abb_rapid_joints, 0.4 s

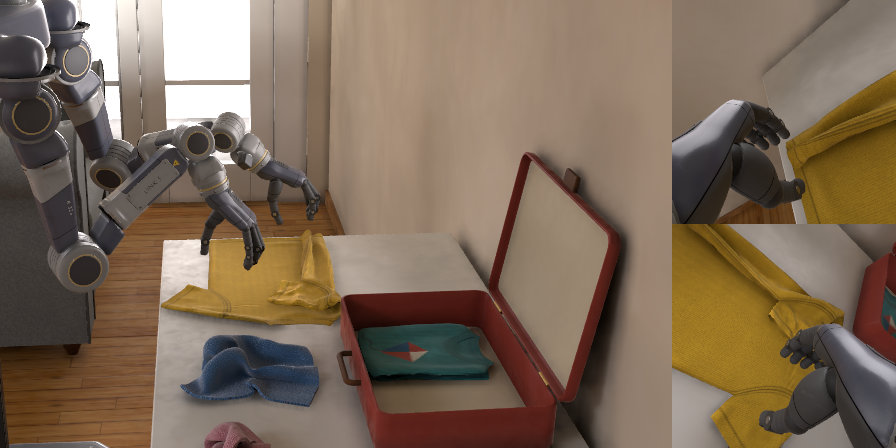R joints -24 18 1 110 -10 -107 22, 414 -78 88, -26 2 -97, 96 -6 -26, 69, tips 15 5 125, 21 89 125, 4 89 125, -13 90 122, -28 91 108. L joints 45 29 -64 96 7 -67 27, 562 186 65, 15 1 -99, -99 -2 -15, 51, tips 15 -14 124, 21 -80 125, 4 -80 125, -13 -81 121, -28 -82 110. Torso joints 551. Base. Camera 420 -1970 858, 10 93 -35, 99 -10 2
T_ROB_R: MoveAbsJ [-24.2,18.0,0.9,109.5,-10.4,-107.1,21.9], vmax, fine, tool0;
T_ROB_R: g_MoveTo 69.4;
T_ROB_R: Set_thumb [15.0,4.8,124.5];
T_ROB_R: Set_index [21.3,89.2,125.3];
T_ROB_R: Set_middle [3.7,89.2,125.2];
T_ROB_R: Set_ring [-12.6,89.7,121.9];
T_ROB_R: Set_little [-27.6,91.2,108.4];
T_ROB_L: MoveAbsJ [44.9,29.2,-63.6,96.1,7.2,-66.7,26.8], vmax, fine, tool0;
T_ROB_L: g_MoveTo 51.5;
T_ROB_L: Set_thumb [14.8,-13.6,124.3];
T_ROB_L: Set_index [21.3,-80.1,125.2];
T_ROB_L: Set_middle [4.1,-80.1,125.1];
T_ROB_L: Set_ring [-12.7,-81.0,121.3];
T_ROB_L: Set_little [-27.9,-82.4,109.6];
Set_torso [550.6];
Set_base [0.0,0.0,0.0];

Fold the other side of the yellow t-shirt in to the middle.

T_ROB_R: MoveAbsJ [-24.3,18.0,0.9,109.6,-10.4,-107.2,21.9], vmax, fine, tool0;
T_ROB_R: g_MoveTo 69.5;
T_ROB_R: Set_thumb [15.1,4.9,124.5];
T_ROB_R: Set_middle [3.7,88.8,125.2];
T_ROB_R: Set_ring [-12.6,89.9,121.9];
T_ROB_R: Set_little [-27.5,91.3,108.3];
T_ROB_L: MoveAbsJ [39.2,38.4,-60.3,91.8,17.0,-76.3,28.3], vmax, fine, tool0;
T_ROB_L: g_MoveTo 60.0;
T_ROB_L: Set_thumb [14.7,-9.1,124.3];
T_ROB_L: Set_index [21.3,-83.4,125.2];
T_ROB_L: Set_middle [4.1,-84.6,125.0];
T_ROB_L: Set_ring [-12.7,-84.1,121.3];
T_ROB_L: Set_little [-28.0,-87.0,109.5];
Set_base [0.0,0.2,0.0];
